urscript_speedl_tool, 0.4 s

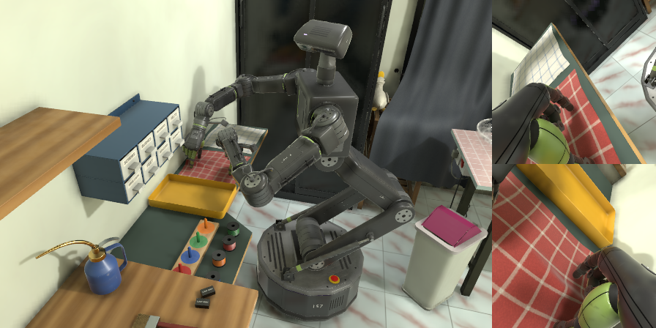R -221 839 1356, -14 99 3, -29 -1 -96, 45, tips 15 4 125, 15 85 126, 6 44 69, -10 40 61, -21 39 56. L -52 840 1308, -14 99 4, -30 0 -95, 49, tips 15 -3 125, 15 -92 125, 6 -44 72, -10 -40 64, -21 -39 58. Base. Camera 1574, 0 53 85, 100 0 0

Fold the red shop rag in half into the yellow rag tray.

speedl(in_tool([0.000, 0.001, -0.004, 0.00, 0.00, 0.00]), a=5) # right
rq_move(220) # right
set_thumb([0.004, 0.035, -0.005]) # right
set_index([0.004, -0.034, -0.005]) # right
set_middle([0.000, 0.000, -0.012]) # right
set_ring([0.001, 0.002, -0.008]) # right
set_little([-0.002, -0.001, -0.005]) # right
speedl(in_tool([0.000, 0.000, 0.002, 0.02, 0.01, 0.00]), a=5) # left
rq_move(203) # left
set_thumb([0.000, -0.055, -0.003]) # left
set_index([0.000, 0.051, -0.003]) # left
set_middle([0.000, 0.000, -0.008]) # left
set_ring([0.000, -0.001, -0.006]) # left
set_little([0.002, -0.003, -0.004]) # left
set_base([0.000, 0.000, 0.000])
